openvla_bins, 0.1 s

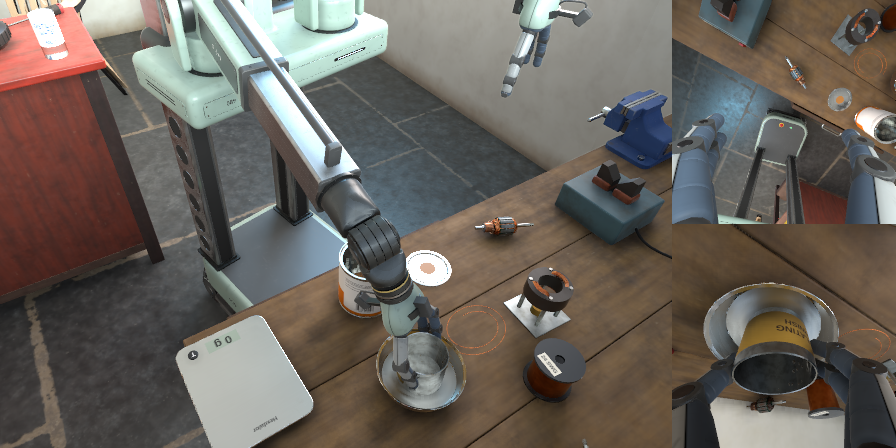R 144 215 803, 37 78 51, 44 -63 64, 71, tips 0 -54 145, 12 34 147, -12 34 147. L 345 -283 903, -1 72 70, -55 58 -60, 126, tips 0 74 146, 12 -73 147, -12 -73 147. Camera 776, 1 -72 -70

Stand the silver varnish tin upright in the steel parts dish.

128 128 128 128 128 128 146 128 125 128 128 130 128 128 130 128 121 141 128 128 135 135 244 128 127 128 128 129 128 128 129 128
